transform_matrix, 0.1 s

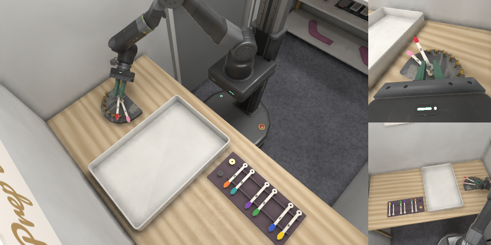R 634 -285 912, 73 39 -56, 46 -89 0, 18. Base. Camera 834 492 1864, -29 -39 -87, -73 68 -7
matrix: 0.500 0.465 0.731 0.634 0.258 -0.885 0.386 -0.285 0.827 -0.005 -0.563 0.912; gripper: 0.018
base: 0.000 0.000 0.000

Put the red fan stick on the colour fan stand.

matrix: 0.500 0.465 0.731 0.634 0.258 -0.885 0.387 -0.285 0.827 -0.005 -0.563 0.909; gripper: 0.000
